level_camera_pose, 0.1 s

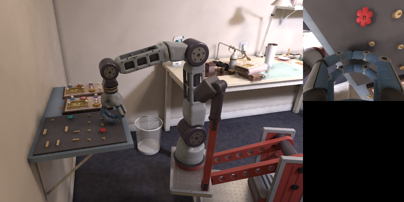R -173 544 902, 1 100 5, -99 0 16, 0, tips 19 -7 130, 18 6 130, -18 6 131, -18 -6 131. Base. Camera 1382, 0 44 90, 100 0 0
R457636475501600505401500516000t500500500i500500500m500500500r500500500 B500500500

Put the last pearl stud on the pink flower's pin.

Rt500501499i500498498m500498498r500502498
